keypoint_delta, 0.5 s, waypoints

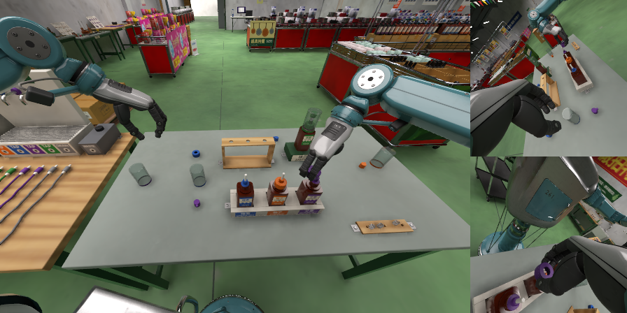R 211 323 272, -1 100 0, -81 -1 -58, 28, tips 15 25 124, 25 67 126, 6 68 125. L -227 247 337, 0 100 -1, -92 0 -39, 26, tips 15 -26 125, 23 -67 125, 6 -67 125. Base. Head 12 45. Camera 1340, 0 70 71, 100 0 0

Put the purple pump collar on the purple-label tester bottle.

R540504525488501495519501505t501516496i498491498m500494498 L500500500t500500500m500500500 B500500500
